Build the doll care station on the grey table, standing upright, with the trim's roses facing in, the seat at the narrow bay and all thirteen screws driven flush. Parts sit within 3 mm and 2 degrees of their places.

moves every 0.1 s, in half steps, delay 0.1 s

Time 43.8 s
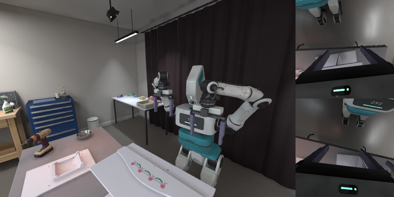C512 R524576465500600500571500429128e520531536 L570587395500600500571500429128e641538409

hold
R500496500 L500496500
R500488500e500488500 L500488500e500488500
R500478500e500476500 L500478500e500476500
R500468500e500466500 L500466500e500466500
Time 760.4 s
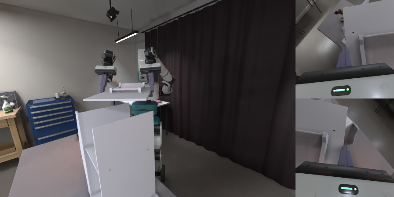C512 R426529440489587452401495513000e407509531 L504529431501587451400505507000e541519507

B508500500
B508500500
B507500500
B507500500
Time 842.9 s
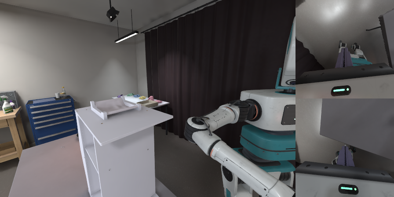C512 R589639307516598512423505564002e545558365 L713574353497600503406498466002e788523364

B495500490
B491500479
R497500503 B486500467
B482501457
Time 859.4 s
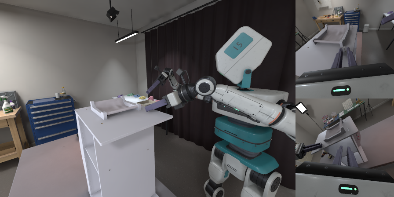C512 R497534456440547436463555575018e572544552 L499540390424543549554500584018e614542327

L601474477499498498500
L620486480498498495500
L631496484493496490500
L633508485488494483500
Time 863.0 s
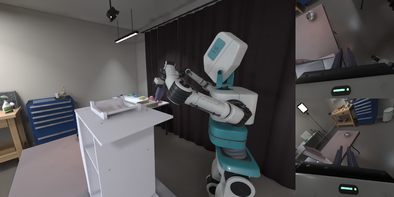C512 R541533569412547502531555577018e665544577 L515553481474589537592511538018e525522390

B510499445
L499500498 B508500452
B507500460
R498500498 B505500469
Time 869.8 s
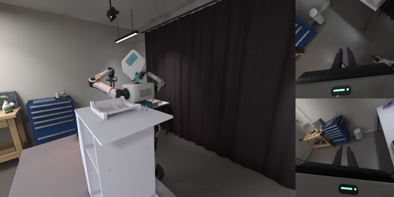C512 R436533730418547533556555561018e553544695 L381553656489589544599511504018e360522563

hold
hold
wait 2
L486524477497486493493
L470550452494472487500
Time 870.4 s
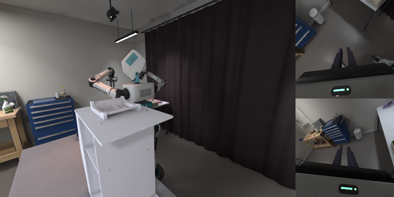C512 R436533730418547533556555561018e553544695 L381553655489589543599510505018e359523562

L455570431493462481500
L447580419494454479500
L446586415492452476500
L448586416490452476500
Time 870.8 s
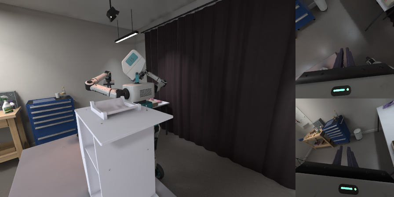C512 R436533730418547533556555561018e553544695 L371570640490593536594497535011e353533546

L448586418490450478500
L448586418490450478500
L448584416490452476500
L448584416490452476500e511532427
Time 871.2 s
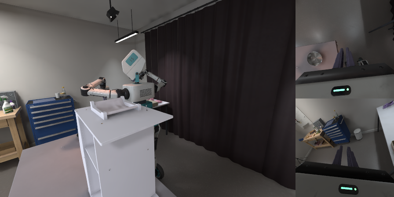C512 R436533730418547533556555561018e553544695 L359588622495596527572485567011e353543529

L450584418490450476500
L450584418492450478500
L448584418492452478500
L448584418492452478500
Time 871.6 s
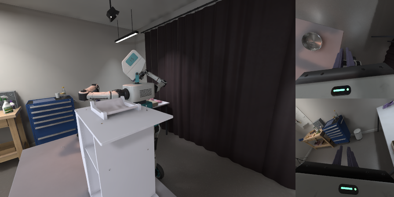C512 R436533730418547533556555561018e552544695 L349605606503598521543480588011e356549517

L450584418490452478500
L451584420490452478500
L449582420492450478500
L449584420492450478500
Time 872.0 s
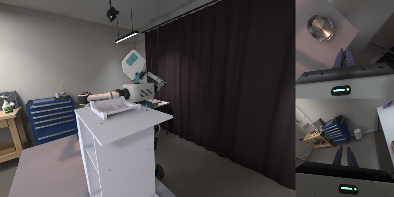C512 R436533730418547533556555561018e552544695 L338623588514598517505482598011e360554507

L449582420492452478500
L449582422492452478500
L454576429491456480500e494510513
L458566438493462482500
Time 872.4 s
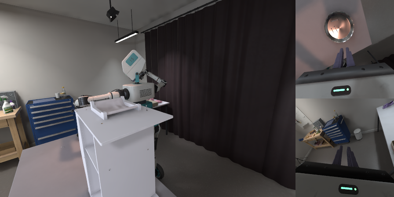C512 R436533730418547533556555561018e552544695 L327642570524595519465490593011e361557505

L466550451494470487500
L476538463495478491500
L487520481498488498500
hold
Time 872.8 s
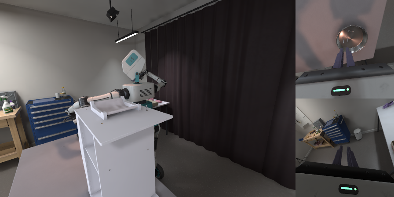C512 R436534730418547533556555561018e553544695 L320654559531593521444500583011e359561510

hold
hold
hold
hold
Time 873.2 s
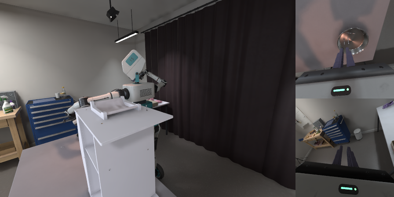C512 R436533730418547533556555561018e553544695 L319654558530593522442499582011e359561510

hold
L500520500498508498500
L500538502498514498500
L500542502498512500500
L500536500500506500500
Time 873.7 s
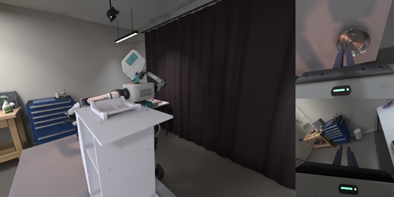C512 R436534730418547533556555561018e553544695 L319661558532593519448501586011e357564515

L500530500
L500528500
L500528500
L500526500
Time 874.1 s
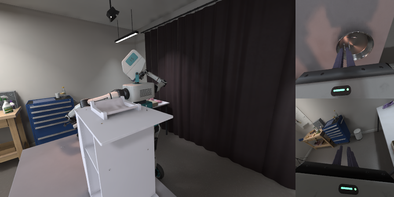C512 R436533730418547533556555561018e553544695 L319666558533593519449501586011e357567517

L500520500
L500514500
hold
L500506500
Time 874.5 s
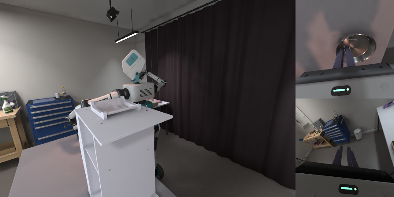C512 R436533730418547533556555561018e553544695 L319670558533593519449500586011e357569519

L500506500498500500489
hold
hold
hold
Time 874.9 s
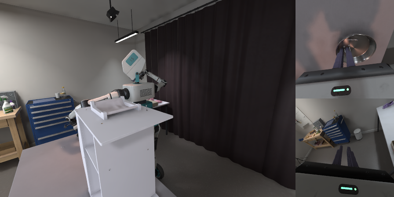C512 R436533730418547533556555561018e553544695 L319670558533593518449501586011e356569520

hold
hold
hold
hold
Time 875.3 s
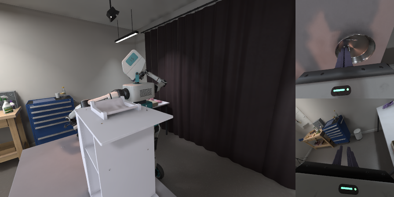C512 R436533730418547533556555561018e553544695 L319670559532593519449500586002e356569520

R520526491493500493500 L503478496
R541554485487500483500 L504446499502502498500
R561576478484502477500 L518418513514502492500
R574592473481502472500 L538406527525500484500
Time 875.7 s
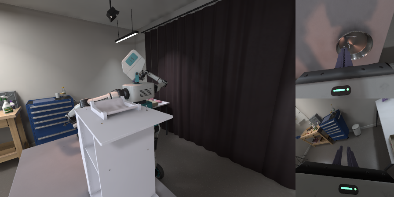C512 R442541728422555530561555558018e555545694 L320662559533592520450499586002e357566517

R578598471477502469500 L558404541541500473500
R578598471475500469500 L574402554553502465500
R578598471475500469500 L580402563560504462500
R580598472477502469500 L581400567560502462500
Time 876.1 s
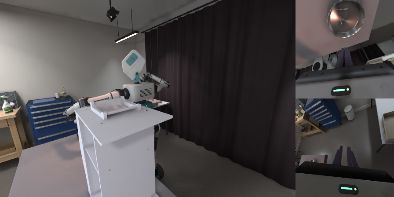C512 R461565721439577518574548547018e565550687 L336638570553568550448479583002e361562506

R581596470477502469500 L581400571560502462500
R581594470477500469500 L580400573560502462500
R580594472477500469500 L582402576560502462500
R581594470477502469500 L584404578560502462500e499512506
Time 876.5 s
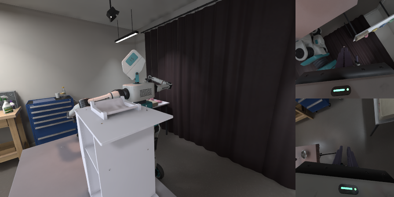C512 R477584715456589506583539540018e570552683 L351619584566530569442462572002e363563504

R583594470477502469500 L585408580558502462500e493518517
R583592470477502469500 L586412578557502464500
R581590470477502469500 L588416577555502465500
R581590470477500469500e505506493 L591420573555500465500e496524520
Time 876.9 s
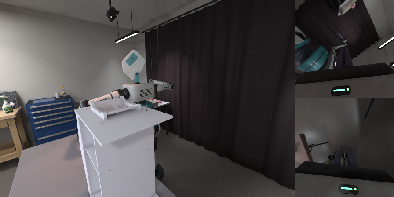C512 R495604708477597490591525533018e574553678 L370599601569480570431452554002e362567506

R581590470477500469500 L596426566555500465500e492558554
R580586472479502470500e500500500 L597432560553502467500e498576567
R572578472481502472500e497502504 L595440547550502468500e503576572
R563568477484500477500 L589446536544500471500
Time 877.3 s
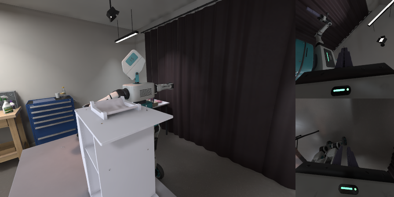C512 R514626701501596472595508529018e575553677 L394582616556433549417454533002e361584522

R550552482487500481500 L571458523534502478500
R535536488490500486500 L553472511525502486500
R518518493495500493500 L528486505514500492500
hold
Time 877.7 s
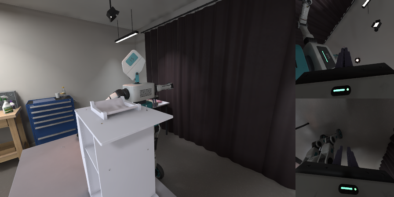C512 R522634698510593464596500529018e574553678 L405575620547419534412459525002e363593531

R500500500
hold
B501500501
B509500508
